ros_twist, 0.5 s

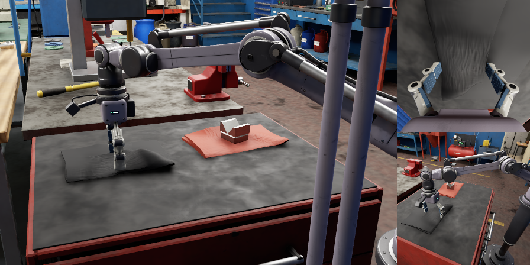R 557 360 16, -6 0 -100, 100 -3 -6, 96. Camera -351 478 411, 89 -31 -34, -33 -94 0

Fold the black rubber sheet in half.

twist: {linear: {x: -0.019, y: 0.001, z: 0.039}, angular: {x: 0.00, y: 0.00, z: 0.00}}
gripper: {position: 0.096}
